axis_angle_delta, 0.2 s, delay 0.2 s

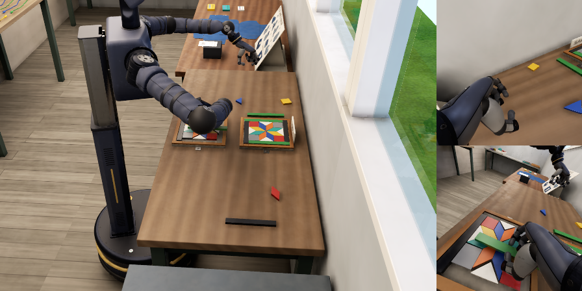R 324 -114 39, -32 13 -94, 29 96 3, 8, tips 18 30 107, 18 62 108, 6 45 63, -11 43 56, -22 42 51. L 621 301 113, -5 -33 -94, -97 25 -4, 19, tips 17 -23 106, 17 -70 108, 6 -44 74, -10 -40 66, -22 -39 59. Base. Camera 44 -1705 1095, 17 80 -58, 98 -20 0

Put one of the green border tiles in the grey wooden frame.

right position: -0.8 9.8 -0.8; rotation: 0.17 -0.21 0.96 0.9; gripper: 0.0; thumb: 0.0 0.5 -0.3; index: 0.1 -0.7 -0.4; middle: 0.0 0.0 0.0; ring: 0.0 0.0 0.0; little: 0.0 0.0 0.0
left position: 0.0 0.0 0.0; rotation: -0.97 0.13 -0.20 0.1; gripper: 2.0; thumb: 0.0 0.0 0.0; index: 0.0 0.0 0.0; middle: 0.0 0.0 0.0; ring: 0.0 0.0 0.0; little: 0.0 0.1 -0.1
